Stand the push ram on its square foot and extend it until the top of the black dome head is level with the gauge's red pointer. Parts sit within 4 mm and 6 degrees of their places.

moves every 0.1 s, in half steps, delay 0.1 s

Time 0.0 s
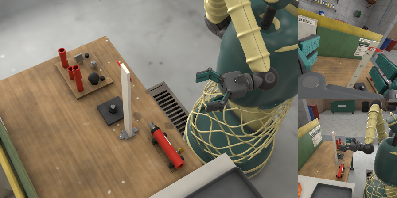C556 R548774445403508477477497597112e559712554

hold
B496500500
B485500500
B471500500
B459500501
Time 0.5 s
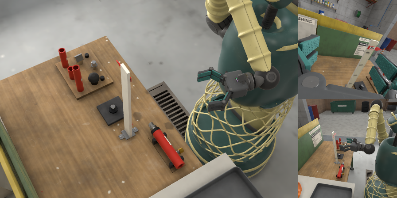C556 R551774448403508477477497597112e561712556

B449500501
B443500501
B441500501
B443500500
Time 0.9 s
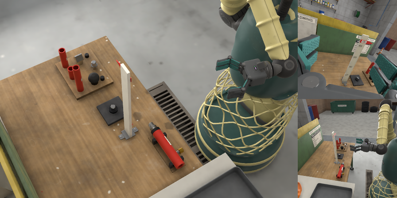C556 R569774462403508477476497597112e578712568

B450500500
B460500500
B473500501
B487500500
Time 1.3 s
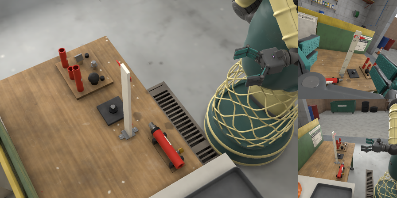C556 R586774474403507477476497597112e595712581

hold
hold
hold
hold
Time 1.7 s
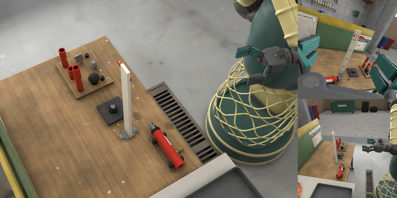C556 R587774475403508477476497597112e597712583

hold
hold
hold
hold
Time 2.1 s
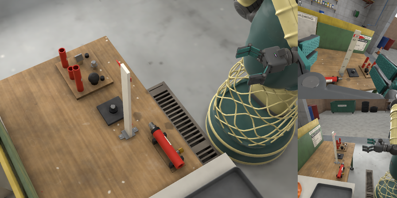C556 R587774475403508477476497597112e597712583

R483514507496504494500
R461530515489508489500
R440546521483512483500
R426554526478516478500
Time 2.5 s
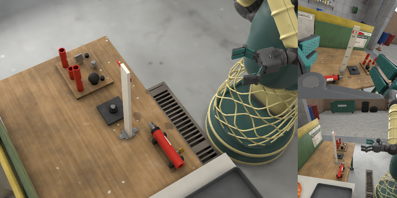C556 R581778477403512480480504598112e594712583

R422560528478518476500
R420562531478518476500
R420562529478516476500
R420562529478516476500
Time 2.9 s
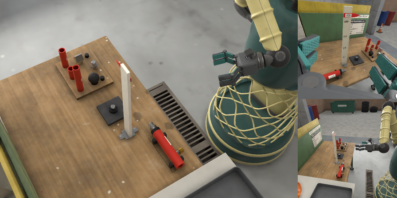C556 R564792483404526489495523597112e578717585

R420562531476518476500
R420562531476518476500
R422562528478518476500
R420562529478518476500
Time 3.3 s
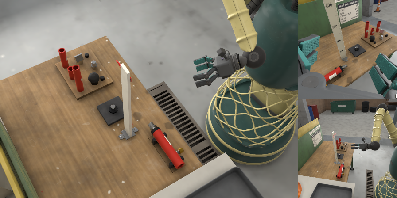C556 R546805490409542495513539591112e560725590

R420564529476516474500
R418564531476516474500
R418562531476516476500
R420562527478518476500
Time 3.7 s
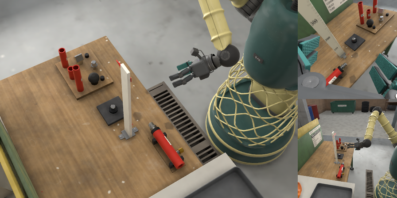C556 R528820496418558497533551580112e543735600

R422562526478518476500
R422562528476516476500
R420560529476516476500e435570568
R422560528476516476500
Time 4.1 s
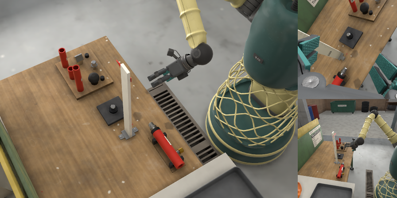C556 R510834503430571496553555564112e528748612

R422562526476516476500
R424560526476516476500
R424558526476516478500
R428556526478516478500
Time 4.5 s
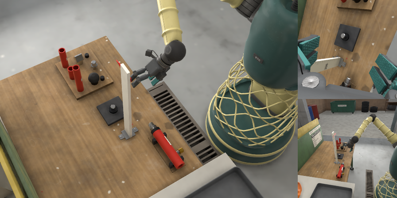C556 R493847509443582491570554546112e516763626

R443544521485512483500
R461530513489508489500
R482514505494504495500
hold
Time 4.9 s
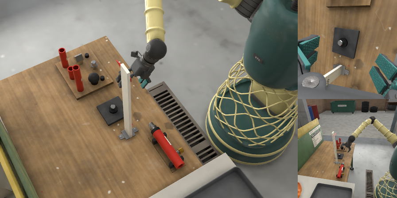C556 R481856513452587486580549534112e511774636

hold
hold
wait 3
R502498498
hold
